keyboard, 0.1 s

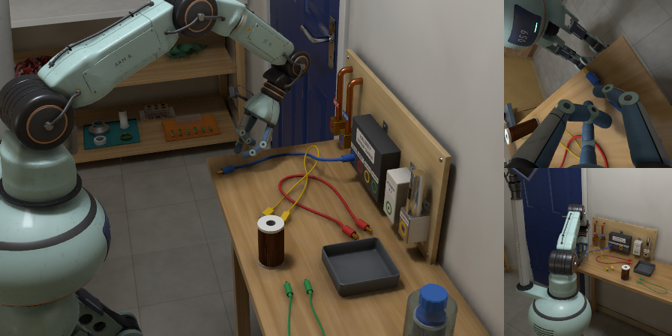R -54 860 1449, -52 76 -39, 63 65 43, 24, tips 0 25 111, 15 9 147, -15 9 146. Base. Camera 920, -2 53 85, 100 3 0

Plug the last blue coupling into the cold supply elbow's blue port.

> a1 f3 e2 j1
